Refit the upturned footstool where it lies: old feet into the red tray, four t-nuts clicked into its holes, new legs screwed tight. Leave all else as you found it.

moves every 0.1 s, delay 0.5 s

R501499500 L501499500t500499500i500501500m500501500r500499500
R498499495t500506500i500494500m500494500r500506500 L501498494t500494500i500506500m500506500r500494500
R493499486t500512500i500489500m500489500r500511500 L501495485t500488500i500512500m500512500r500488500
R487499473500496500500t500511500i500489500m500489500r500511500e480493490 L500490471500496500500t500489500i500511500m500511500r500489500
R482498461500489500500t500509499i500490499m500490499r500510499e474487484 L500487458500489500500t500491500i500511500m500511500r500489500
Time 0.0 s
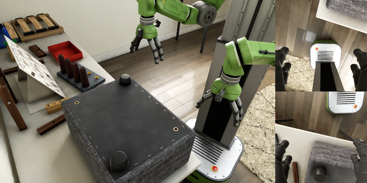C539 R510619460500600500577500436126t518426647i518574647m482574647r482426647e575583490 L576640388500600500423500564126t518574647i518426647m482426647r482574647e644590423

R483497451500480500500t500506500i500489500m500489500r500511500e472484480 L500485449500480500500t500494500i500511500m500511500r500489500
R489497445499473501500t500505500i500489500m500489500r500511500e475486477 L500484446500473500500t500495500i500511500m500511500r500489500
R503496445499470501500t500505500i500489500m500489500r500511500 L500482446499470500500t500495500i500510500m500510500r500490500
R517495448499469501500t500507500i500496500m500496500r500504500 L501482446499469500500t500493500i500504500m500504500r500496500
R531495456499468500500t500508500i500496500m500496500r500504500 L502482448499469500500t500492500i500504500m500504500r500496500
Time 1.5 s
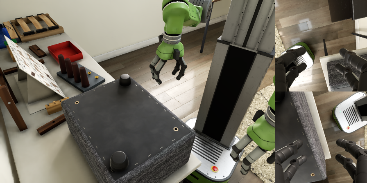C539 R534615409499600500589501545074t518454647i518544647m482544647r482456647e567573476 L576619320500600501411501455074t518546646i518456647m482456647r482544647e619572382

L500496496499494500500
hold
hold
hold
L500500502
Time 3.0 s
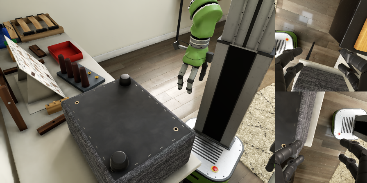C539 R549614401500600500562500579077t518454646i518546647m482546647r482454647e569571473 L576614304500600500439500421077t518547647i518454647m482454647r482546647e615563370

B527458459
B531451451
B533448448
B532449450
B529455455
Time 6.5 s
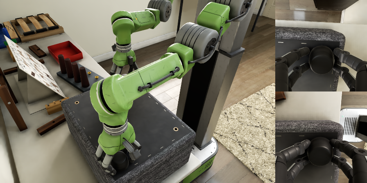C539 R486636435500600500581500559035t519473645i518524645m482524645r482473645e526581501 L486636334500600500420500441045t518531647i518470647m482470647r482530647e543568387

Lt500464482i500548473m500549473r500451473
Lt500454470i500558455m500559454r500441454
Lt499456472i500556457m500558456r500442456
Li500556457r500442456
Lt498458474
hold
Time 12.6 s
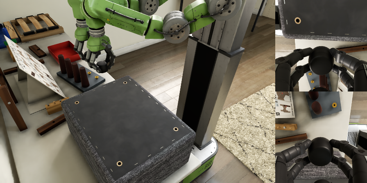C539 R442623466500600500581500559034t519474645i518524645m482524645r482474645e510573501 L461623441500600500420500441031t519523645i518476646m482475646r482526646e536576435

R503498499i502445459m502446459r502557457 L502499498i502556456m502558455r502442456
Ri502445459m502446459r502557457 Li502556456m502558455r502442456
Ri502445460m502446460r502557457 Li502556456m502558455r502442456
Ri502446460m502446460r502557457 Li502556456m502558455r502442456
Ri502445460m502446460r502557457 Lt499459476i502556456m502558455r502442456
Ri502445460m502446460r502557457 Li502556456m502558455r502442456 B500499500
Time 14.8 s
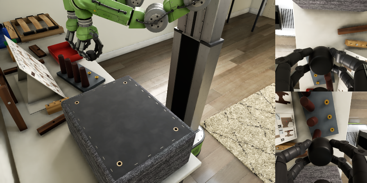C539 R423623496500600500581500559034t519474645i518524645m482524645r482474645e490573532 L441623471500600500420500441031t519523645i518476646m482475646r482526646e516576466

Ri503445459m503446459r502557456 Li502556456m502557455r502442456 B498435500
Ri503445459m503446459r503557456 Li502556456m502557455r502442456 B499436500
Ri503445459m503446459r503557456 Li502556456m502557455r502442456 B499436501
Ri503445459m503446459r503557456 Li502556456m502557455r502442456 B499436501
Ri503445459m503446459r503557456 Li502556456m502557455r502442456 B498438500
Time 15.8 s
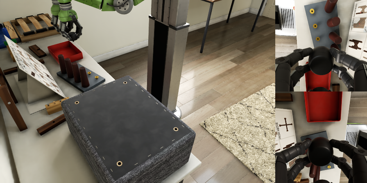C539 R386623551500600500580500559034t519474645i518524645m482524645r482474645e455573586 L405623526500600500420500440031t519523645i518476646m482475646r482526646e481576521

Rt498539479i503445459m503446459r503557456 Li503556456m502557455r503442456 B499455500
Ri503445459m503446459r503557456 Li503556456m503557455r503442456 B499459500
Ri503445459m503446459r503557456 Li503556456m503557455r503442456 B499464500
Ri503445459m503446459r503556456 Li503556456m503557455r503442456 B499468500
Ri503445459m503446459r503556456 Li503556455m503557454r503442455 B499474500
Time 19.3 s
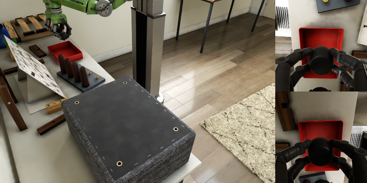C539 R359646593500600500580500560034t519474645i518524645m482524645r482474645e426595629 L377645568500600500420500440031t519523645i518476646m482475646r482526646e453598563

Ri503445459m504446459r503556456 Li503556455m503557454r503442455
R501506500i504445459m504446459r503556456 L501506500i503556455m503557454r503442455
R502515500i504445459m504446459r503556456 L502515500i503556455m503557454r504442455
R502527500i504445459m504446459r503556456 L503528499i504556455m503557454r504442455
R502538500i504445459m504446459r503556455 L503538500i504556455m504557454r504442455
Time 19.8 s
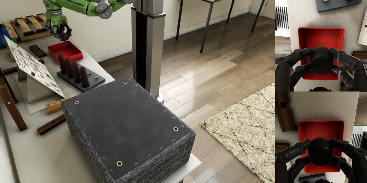C539 R359647593500600500580500560034t519474645i518524645m482524645r482474645e426596629 L377646568500600500420500440031t519523645i518476646m482475646r482526646e452599563

R502544500i504445459m504446459r503556455 L502545500i504556455m504557454r504442455
R501545500i504445459m504446459r503556455 L502546500i504556455m504557454r504442455
R501540499i504445459m504446459r503556455 L502540500i504556455m504557454r504442455
R501533500i504445459m504446459r503556455 L502534500i504556455m504557454r504442455
R502524500i504445459m504446459r503556455 L501524500i504556455m504557454r504442455
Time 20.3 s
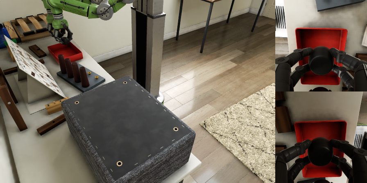C539 R359657593500600500580500560034t519474645i518524645m482524645r482474645e427600629 L377657568501600500420501440031t519523645i518476646m482475646r482526646e454602563

R502516500t499536483i502449465m502449465r502553462 L502517499t498463480i502553461m502554461r502445462
R502508500t499517494i502473489m502473489r502529488 L501508500t499482494i502529488m502530488r502470489
R501503500t500499500i500500501m500500501r500500501 L502503500t500501500i500500501m500500501r500500501
Ri500501500m500501500r500499500 Li500499500m500499500r500501500
Rt500499500i500501500m500501500r500499500 Lt500501500i500499500m500499500r500501500
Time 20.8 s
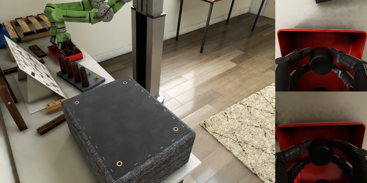C539 R359677593501600500580499560034t519474645i518524645m482524645r482474645e427606629 L378677569501600500420501440031t519523645i518476646m482475646r482526646e454604563

Rt500499500i500501500m500501500r500499500 Lt500501499i500499499m500499499r500501499
Rt500497500i500502500m500503500r500497500 Lt500503500i500497500m500497500r500502500
Rt499489501i500512501m500512501r500490501 Lt499510500i500489500m500491500r500509500
Rt499488501i500514501m500514501r500489501 Lt499514501i500486500m500487500r500513500
Rt499493501i500509501m500509501r500493501 Lt499509501i500491500m500492500r500508500
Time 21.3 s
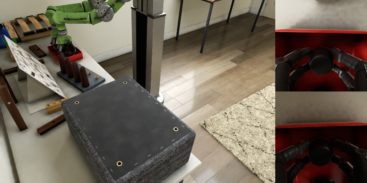C539 R359679593500600500580500560039t519472645i518527645m482526645r482471646e427607629 L377679569500600500420500440037t520526646i518474646m482472646r482529646e454604563

Rt500499500i500503500m500503500r500498500 Lr500503500
Rt500501500
Lr500499500
hold
hold
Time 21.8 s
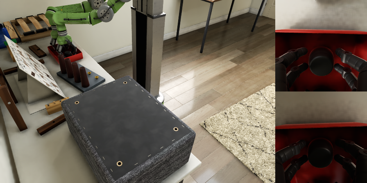C539 R359679593500600500580500560063t518460646i518539647m482539647r482461647e427607629 L377679569500600500420500440062t519539646i518461646m482461646r482540646e454604563

hold
hold
R501497500 L501498499
R501496500 L501497499
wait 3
R501494499 L502494500
R501488499 L502488500
R501477500 L501478500
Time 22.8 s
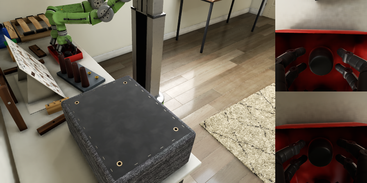C539 R359679593500600500580500560063t518461646i518539646m482539646r482461647e427607629 L377678568500600500420500440062t518539647i518461646m482461646r482539646e454604563

R502469500 L501468500
R502462500 L502461500
R502460500 L501460500
R501467500 L501468499
R501477500 L501478500
R501489500 L501489500
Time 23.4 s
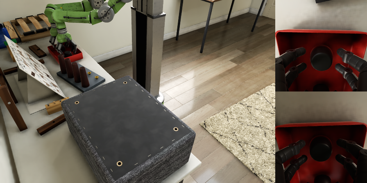C539 R359672593500600500580500560063t518461646i518539646m482539646r482461647e427605629 L377672568500600500420500440062t518539647i518461646m482461646r482539646e455604563

hold
hold
hold
hold
Lt500505502i500495502m500495502r500505502
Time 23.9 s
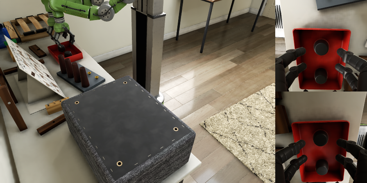C539 R359656593500600500580501560063t518461646i518539646m482539646r482461647e427601629 L378656568500600500420500440062t518539647i518461646m482461646r482539646e454602563

Lt500516503i500484503m500484503r500516503
Lt500526501i500473501m500473501r500527501
Lt500524499i500472499m500472499r500528499
Lt500518497m500481497r500519497
Li500491498
hold
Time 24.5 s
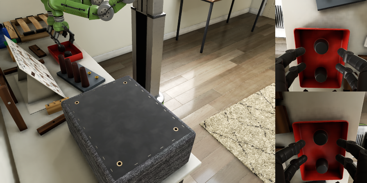C539 R359656593500600500580500560063t518461646i518539646m482539646r482461647e427601629 L378656568500600500420500440076t518546649i518454648m482454648r482546648e454602563

hold
hold
Rt500495502i500505501m500505501r500495501
Rt500484504i500516503m500516503r500483503
Rt500473501i500527501m500527501r500473501
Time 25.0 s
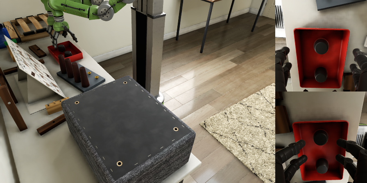C539 R359656593500600500580500560063t518461646i518539646m482539646r482461647e427601629 L377656568500600500420500440126t518573647i518427647m482426647r482573647e454602563

Rt500476499i500528499m500528499r500472499
Rt500482497m500519497r500481497
Ri500509498
hold
hold
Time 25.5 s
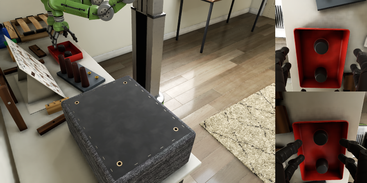C539 R359656593500600500580500560095t518444650i518555649m482555649r482445649e427601629 L377656568500600500420500440126t518574647i518426647m482426646r482574646e454602563

R502490498t500505500i500498500m500497500r500503500 L504490496t500497500i500503500m500503500r500497500
R505482494t500513500i500492500m500491500r500508500 L509481490500498500500t500491500i500508500m500509500r500491500
R513481482500505500500t500512500i500488500m500488500r500512500 L519479478500493500500t500488500i500512500m500512500r500488500
R522485469500510500500t500509500i500489500m500488500r500511500 L530484466500486500500t500490500i500511500m500512500r500489500
R528490460500516500500t500506500i500490500m500488500r500511500 L536488458500478500500t500493500i500511500m500512500r500489500
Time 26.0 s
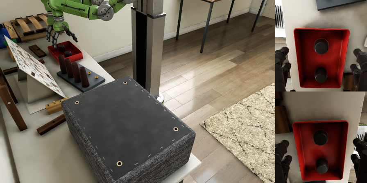C539 R359656593500600500580500560126t519426647i518574647m482573646r482426647e427601629 L377656568500600500420500440126t518574647i518426647m482426646r482574646e454602563

R530493457500521500500i500489500m500488500r500511500 L537491456500472499500t500494500i500511500m500512500r500489500
R530495457500523500500t500504500i500489500m500488500r500511500 L537493456500470499500t500495500i500511500m500512500r500489500
R530496457500523500500t500506500i500490500m500488497r500511500 L537495456500469499500t500494500i500511500m500512498r500488499
R529496458500523499500t500507500i500489496m500488492r500511495 L537496457500469499500t500493500i500511495m500512493r500488494
R530495457499523499500t500508499i500489492m500487486r500511490 L536497457499469499500t500492500i500511491m500512487r500488489
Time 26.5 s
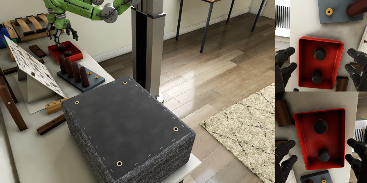C539 R366649582500600500587500548101t518442647i518559647m482557647r482441647e429599626 L388648556499600500433500426102t518560647i518441647m482442647r482558647e463606558

R530495457499523500500t500508498i500488486m500489487r500512485 L536499457499469499500t500491499i500512485m500512487r500488486
R531495456499523500500t500509494i500489487m500490492r500511488 L536500457500469499500t500491494i500511488m500510491r500489490
R531496456499523500500t500509491i500490492m500491497r500511494 L536500457500469499500t500491491i500511493m500510496r500490495
R532497456499523500500t500510488i500491497m500496499r500509498 L535500458500469499500t500491488i500509498m500504499r500492498
R532498456499523500500t500511490i500496500m500496500r500505500 L534500459499469499500t500489489i500504499m500504499r500496499
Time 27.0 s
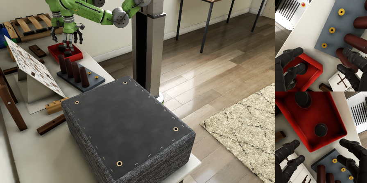C539 R381647559500600501600500509074t518451647i518541643m482536639r482460642e430600617 L406645533499600500481500402073t518549647i518460642m482463640r482538641e477609552

R531498456499523499500t500509494i500496500r500503500 L534501460499470499500t500490493i500503500r500497500
R528500460499523499500t500508497 L530501464499470499500t500492497m500502500r500499500
R524502466499522500500t500498501i500495498m500495498r500505498 L525502470500471499500t500502501i500505498m500505498r500495498
R519502475499518500500t500509496i500482492m500483492r500517492 L517502479500475500500t500491496i500517492m500517492r500483492
R513502484499514500500t500502499i500498499m500498499r500502499 L511503488499481500500t500498499i500502500m500502500r500498500
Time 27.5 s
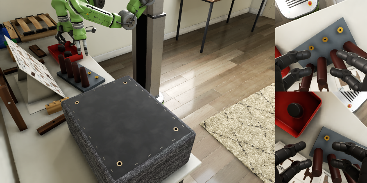C539 R397645536499600500595501468042t518468634i518526631m482525631r482476631e431599603 L424645510499600501536501407041t518533634i518475631m482475631r482524631e486610548

R507501493499508500500t500503499i500505502m500505502r500494502 L505502495499490499500t500497500i500495503m500495503r500506503
Rt500499501 Li500491504e504484503
Rt500500501m500505502 Lr500505501e504483504
Rr500498501 Le505483505
Le505483505
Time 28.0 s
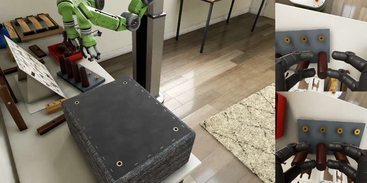C539 R409646519500600501578501437020t518478629i518514627m482514626r482486627e433597591 L436646496499600501574501433020t518522629i518486627m482486626r482514627e489612545

Le505483505
R500500502 L500499502
R499500502 L500499503
hold
hold
R500499502
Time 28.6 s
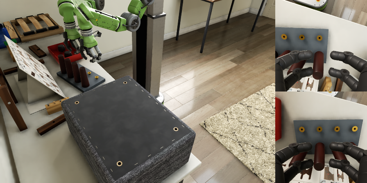C539 R409646518500600500576500435030t518477631i518523630m482523630r482477631e433597591 L436647495500600500576500435030t518523631i518477631m482477631r482523630e489612544

L500499501
R500504503t500501500i500499500r500501500 L499504503t500499500
R499512507 L499512505e502505503
R499525508500501500500e500505504 L499525506e505510506
R500538505e500501504 L500539504e507514507
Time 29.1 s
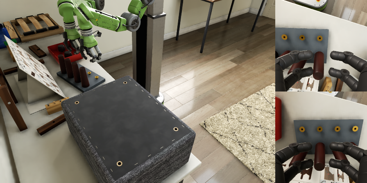C539 R409647519500600500576500435030t518477631i518523630m482523630r482477631e433597591 L436647496500600500576500435030t518523631i518477631m482477631r482523630e489612545

R500547503 L500547502
R500549502 L500548501
R500544501 L500543501
R501537501e499512498 L500537501e503503503
R501528501 L501528501499501501500
R501519501 L501519502
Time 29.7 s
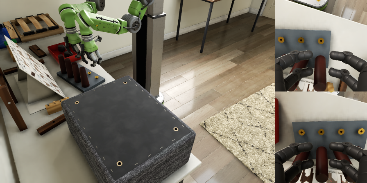C539 R409659520500600501576501435029t518478631i518522630m482523630r482478631e434599593 L435659497501600500576500435029t518522631i518477631m482477631r482523630e491617547

R500511502 L501510501
L500504501
R500500501
hold
Rt500505500i500495500m500495500r500505500 Lt500495500i500505500m500505500r500495500
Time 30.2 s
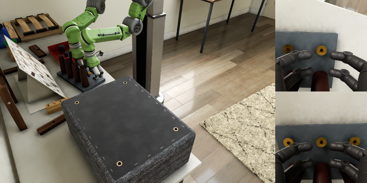C539 R409679520500600501576501435029t518478631i518522630m482523630r482478631e433604592 L435679497500600500576500434029t518522631i518477631m482477631r482523630e493619549

hold
Ri500495500m500495500r500505500 Li500505500m500505500r500495500
Rt500503500i500495500m500495500r500505500 Lt500498500i500505500m500505500r500495500
Ri500495500m500495500r500505500 Lt500498500i500505500m500505500r500495500
Rt500498500i500501500m500495500r500505500 Lt500497500i500502500m500505500r500495500
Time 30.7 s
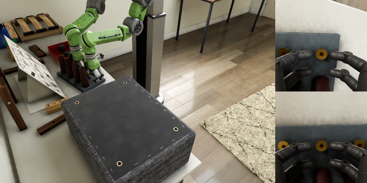C539 R409681520500600500576500435026t518479631i518521630m482522630r482479631e433604593 L435681497500600500575500434027t518521631i518478631m482478631r482522630e493619549

Rm500495500r500505500 Lt500502500i500499500m500505500r500495500
Rm500495500r500505500 Lm500505499r500495500
Rm500495500r500505500 Lm500505499r500495500
Rm500495500r500505500 Lm500505500r500495500
Rm500495500r500505500 Lm500505500r500495500
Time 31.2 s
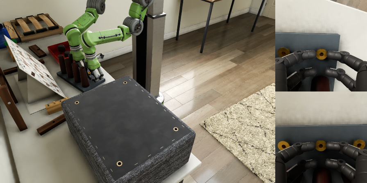C539 R409681520500600500576500435018t518483631i518517631m482514630r482486631e433604592 L435681497500600500575500434017t518517631i518484631m482486631r482514630e493619549

Rt500504499i500497499m500498499r500502499 Lt500497499i500502499m500501500r500499499
Rt500507498i500493498m500496497r500505497 Lt500494499i500506498m500503498r500497498
Rt500508497i500490496m500493495r500508495 Lt500496500i500502500m500503500r500497500
Rt500504499i500494498m500496497r500505497 Lt500498499i500502499m500502499r500498499
Lt500496498i500505497m500505497r500495497
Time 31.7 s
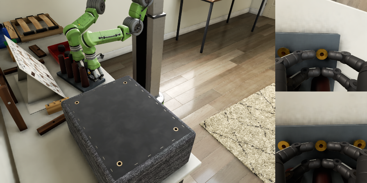C539 R409681520500600500576500435021t518481631i518518631m482507631r482493631e433604593 L435681497500600500575500434020t518519631i518483631m482493631r482507631e493619549

hold
Lt500496499i500506498m500506497r500494497
hold
hold
R500498501 L500498500
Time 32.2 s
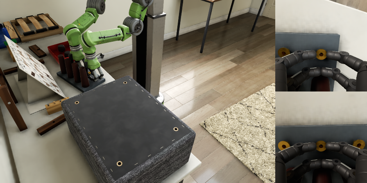C539 R409681521500600500576500435015t518485630i518516630m482507630r482495630e433604592 L435681497500600500575500434015t518516630i518484630m482494630r482506630e493619549

R500496501 L500496500
R500492501 L500492501
R500488501 L500488501
R500482501 L500480501
R500476501 L500472501
